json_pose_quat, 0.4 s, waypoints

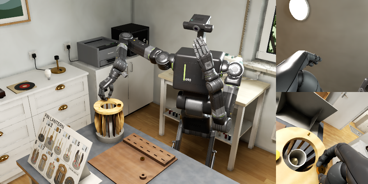R 309 -492 1078, 1 0 -100, 79 -61 0, 13, tips 6 33 123, 24 57 124, 7 65 126, -10 41 56, -22 41 51. L 220 39 1453, -58 -62 53, -64 -4 -76, 96, tips 15 12 123, 21 -106 124, 4 -106 125, -13 -107 122, -28 -104 102. Base. Camera 1669 294 1885, -83 -35 -44, -39 92 0
{"right": {"position": [0.309, -0.492, 1.078], "rotation": [0.000, 0.897, 0.443, 0.004], "gripper": 0.013, "thumb": [0.006, 0.033, 0.123], "index": [0.024, 0.057, 0.124], "middle": [0.007, 0.065, 0.126], "ring": [-0.010, 0.041, 0.056], "little": [-0.022, 0.041, 0.051]}, "left": {"position": [0.220, 0.039, 1.453], "rotation": [0.498, -0.073, -0.481, 0.717], "gripper": 0.096, "thumb": [0.015, 0.012, 0.123], "index": [0.021, -0.106, 0.124], "middle": [0.004, -0.106, 0.125], "ring": [-0.013, -0.107, 0.122], "little": [-0.028, -0.104, 0.102]}, "base": [0.000, 0.000, 0.000]}

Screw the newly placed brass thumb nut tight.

{"right": {"position": [0.309, -0.496, 1.078], "rotation": [0.002, 0.939, 0.343, -0.002], "gripper": 0.000, "thumb": [0.023, 0.052, 0.116], "index": [0.022, 0.054, 0.123], "middle": [0.006, 0.051, 0.119], "ring": [-0.010, 0.043, 0.056], "little": [-0.022, 0.042, 0.051]}, "left": {"position": [0.222, 0.038, 1.453]}}
